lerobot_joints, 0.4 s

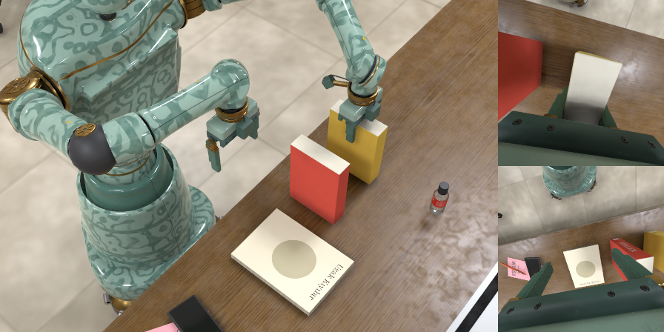R joints 123 11 -94 91 -105 110 -136, 476 3 262, 0 0 -100, 0 100 0, 110. L joints 119 41 -115 78 133 -94 61, 601 300 150, -1 0 -100, 0 100 0, 42. Torso joints 227. Camera 1142 -648 1388, -43 44 -79, 75 66 -4
{"right_j1.pos": 123.5, "right_j2.pos": 11.5, "right_j3.pos": -93.7, "right_j4.pos": 91.4, "right_j5.pos": -105.3, "right_j6.pos": 109.5, "right_j7.pos": -136.0, "right_grip.pos": 100, "left_j1.pos": 118.7, "left_j2.pos": 41.4, "left_j3.pos": -115.2, "left_j4.pos": 78.2, "left_j5.pos": 132.9, "left_j6.pos": -94.0, "left_j7.pos": 60.6, "left_grip.pos": 38, "t1.pos": 226.9}

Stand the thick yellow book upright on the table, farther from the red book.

{"right_j1.pos": 123.4, "right_j2.pos": 11.6, "right_j3.pos": -93.7, "right_j4.pos": 91.5, "right_j5.pos": -105.3, "right_j6.pos": 109.5, "right_j7.pos": -136.0, "right_grip.pos": 100, "left_j1.pos": 119.8, "left_j2.pos": 41.5, "left_j3.pos": -115.0, "left_j4.pos": 78.2, "left_j5.pos": 133.9, "left_j6.pos": -95.3, "left_j7.pos": 61.1, "left_grip.pos": 29, "t1.pos": 227.2}
